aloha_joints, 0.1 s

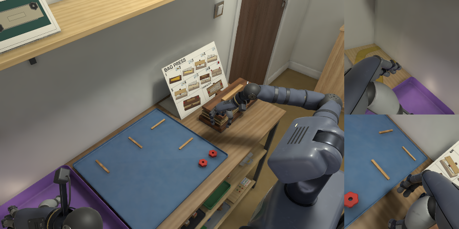R joints 40 86 -38 117 86 -56 15, 469 -346 130, -4 12 -99, 95 31 0, 52, tips 15 14 125, 24 80 126, 6 80 126, -10 40 66, -21 39 59. L joints 92 82 -52 111 62 -82 100, 535 447 421, 69 -33 -65, -48 -87 -7, 96, tips 15 12 123, 21 -106 124, 4 -106 125, -13 -107 122, -28 -104 102. Torso joints 623. Camera 66 488 1029, 47 -56 -68, -77 -64 -1
[1.612, 1.432, -0.913, 1.940, 1.090, -1.425, 1.737, 1.00, 0.015, 0.012, 0.123, 0.021, -0.106, 0.124, 0.004, -0.106, 0.125, -0.013, -0.107, 0.122, -0.028, -0.104, 0.102, 0.698, 1.501, -0.669, 2.050, 1.509, -0.969, 0.260, 0.54, 0.015, 0.014, 0.125, 0.024, 0.080, 0.126, 0.006, 0.080, 0.126, -0.010, 0.040, 0.066, -0.021, 0.039, 0.059, 0.623]

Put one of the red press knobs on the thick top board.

[1.612, 1.432, -0.913, 1.940, 1.090, -1.425, 1.737, 1.00, 0.015, 0.012, 0.123, 0.021, -0.106, 0.124, 0.004, -0.106, 0.125, -0.013, -0.107, 0.122, -0.028, -0.104, 0.102, 0.678, 1.430, -0.698, 2.185, 1.308, -0.993, 0.385, 0.54, 0.015, 0.013, 0.125, 0.024, 0.080, 0.126, 0.006, 0.080, 0.126, -0.010, 0.040, 0.066, -0.021, 0.039, 0.059, 0.623]
